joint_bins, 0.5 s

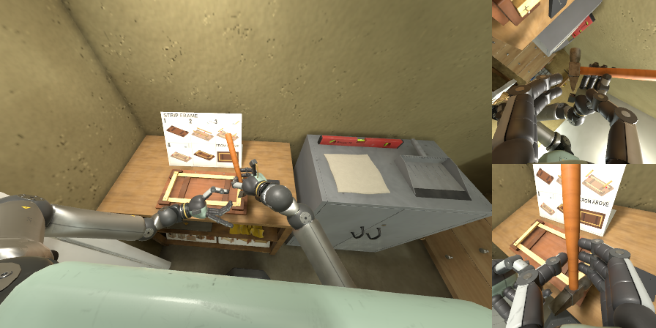R joints -2 9 -30 123 -24 -57 119, 495 59 208, 63 55 -55, 59 -80 -12, 15, tips 0 -18 144, 23 15 146, 0 14 146, -23 11 148. L joints 48 58 -119 100 45 35 -80, 418 107 165, 36 -93 5, 65 29 71, 37, tips 0 28 145, 23 -26 146, 0 -27 146, -23 -103 129. Torso joints 865. Base. Head 5 52. Camera 129 8 765, 62 5 -79, 8 -100 0

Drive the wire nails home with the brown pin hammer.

128 128 128 128 128 128 128 0 128 128 128 128 128 128 128 128 128 128 128 128 127 122 131 128 127 121 128 76 128 128 128 128 128 128 128 128 128 128 128 128 128 128 128 128 128 128
